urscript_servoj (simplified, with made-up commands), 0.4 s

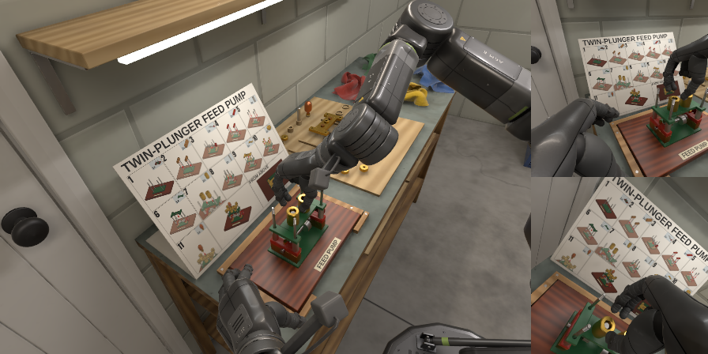R joints 126 23 -107 107 73 -85 105, 527 -61 159, 6 2 -100, 94 -34 6, 25, tips 15 27 124, 24 67 126, 6 66 125, -10 40 63, -21 39 58. L joints 82 60 -66 106 105 -46 20, 519 139 152, -13 -60 -79, -89 43 -18, 96, tips 15 12 123, 21 -106 124, 4 -106 125, -13 -107 122, -28 -104 102. Torso joints 193. Base. Camera 426 362 610, 26 -71 -65, -96 -28 -8
right: servoj([2.2000, 0.3937, -1.8627, 1.8681, 1.2697, -1.4759, 1.8401])
right: rq_move(190)
right: set_thumb([0.015, 0.027, 0.124])
right: set_index([0.024, 0.067, 0.126])
right: set_middle([0.006, 0.066, 0.125])
right: set_ring([-0.010, 0.040, 0.063])
right: set_little([-0.021, 0.039, 0.058])
left: servoj([1.4297, 1.0501, -1.1515, 1.8419, 1.8260, -0.7949, 0.3539])
left: rq_move(0)
left: set_thumb([0.015, 0.012, 0.123])
left: set_index([0.021, -0.106, 0.124])
left: set_middle([0.004, -0.106, 0.125])
left: set_ring([-0.013, -0.107, 0.122])
left: set_little([-0.028, -0.104, 0.102])
set_torso([0.193])
set_base([0.000, 0.000, 0.0000])

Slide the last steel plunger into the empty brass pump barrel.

right: servoj([2.2790, 0.5420, -1.8546, 1.9036, 1.3204, -1.4732, 1.7096])
right: rq_move(191)
right: set_index([0.024, 0.066, 0.126])
right: set_middle([0.006, 0.067, 0.125])
right: set_ring([-0.010, 0.040, 0.065])
right: set_little([-0.021, 0.039, 0.059])
left: servoj([1.4317, 1.0484, -1.1524, 1.8422, 1.8232, -0.7955, 0.3574])
set_base([0.000, 0.000, -0.0001])
